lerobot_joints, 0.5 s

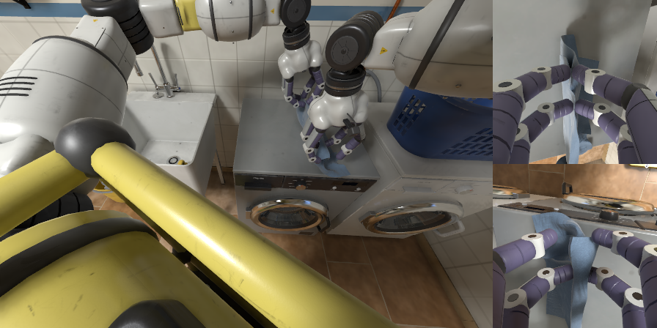R joints 114 6 -103 91 -74 88 134, 640 26 959, 12 -17 -98, -59 78 -20, 51, tips 30 -38 235, 29 38 235, -29 13 224, -29 -12 224. L joints 110 37 -101 89 -80 69 0, 855 206 1004, 31 -24 -92, 55 -74 38, 0, tips 29 7 234, 29 -18 234, -29 -14 228, -29 12 229. Torso joints 537. Camera 134 42 1396, 52 34 -78, 55 -84 0
{"right_j1.pos": 114.2, "right_j2.pos": 5.9, "right_j3.pos": -103.1, "right_j4.pos": 91.2, "right_j5.pos": -74.0, "right_j6.pos": 88.4, "right_j7.pos": 134.0, "right_grip.pos": 25, "right_thumb_x.pos": 29.6, "right_thumb_y.pos": -38.4, "right_thumb_z.pos": 234.7, "right_index_x.pos": 29.5, "right_index_y.pos": 38.4, "right_index_z.pos": 234.7, "right_middle_x.pos": -29.5, "right_middle_y.pos": 13.3, "right_middle_z.pos": 224.5, "right_ring_x.pos": -29.5, "right_ring_y.pos": -12.0, "right_ring_z.pos": 223.8, "left_j1.pos": 109.7, "left_j2.pos": 37.0, "left_j3.pos": -100.7, "left_j4.pos": 89.5, "left_j5.pos": -80.1, "left_j6.pos": 68.8, "left_j7.pos": 0.4, "left_grip.pos": 0, "left_thumb_x.pos": 29.1, "left_thumb_y.pos": 7.1, "left_thumb_z.pos": 234.3, "left_index_x.pos": 29.5, "left_index_y.pos": -17.8, "left_index_z.pos": 234.4, "left_middle_x.pos": -29.5, "left_middle_y.pos": -13.5, "left_middle_z.pos": 228.5, "left_ring_x.pos": -29.5, "left_ring_y.pos": 11.7, "left_ring_z.pos": 228.7, "t1.pos": 537.3}

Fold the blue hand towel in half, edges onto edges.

{"right_j1.pos": 113.0, "right_j2.pos": 1.6, "right_j3.pos": -104.5, "right_j4.pos": 91.5, "right_j5.pos": -75.1, "right_j6.pos": 86.3, "right_j7.pos": 136.6, "right_grip.pos": 26, "right_thumb_x.pos": 29.6, "right_thumb_y.pos": -38.4, "right_thumb_z.pos": 234.8, "right_index_x.pos": 29.5, "right_index_y.pos": 38.7, "right_index_z.pos": 234.8, "right_middle_x.pos": -29.5, "right_middle_y.pos": 1.4, "right_middle_z.pos": 219.1, "right_ring_x.pos": -29.5, "right_ring_y.pos": -0.5, "right_ring_z.pos": 218.4, "left_j1.pos": 107.5, "left_j2.pos": 43.4, "left_j3.pos": -102.4, "left_j4.pos": 95.0, "left_j5.pos": -80.3, "left_j6.pos": 65.9, "left_j7.pos": 0.7, "left_grip.pos": 0, "left_thumb_x.pos": 29.2, "left_thumb_y.pos": -18.8, "left_thumb_z.pos": 220.9, "left_index_x.pos": 29.5, "left_index_y.pos": 20.6, "left_index_z.pos": 215.7, "left_middle_x.pos": -29.5, "left_middle_y.pos": 2.9, "left_middle_z.pos": 220.9, "left_ring_x.pos": -29.5, "left_ring_y.pos": -7.1, "left_ring_z.pos": 219.7, "t1.pos": 536.9}
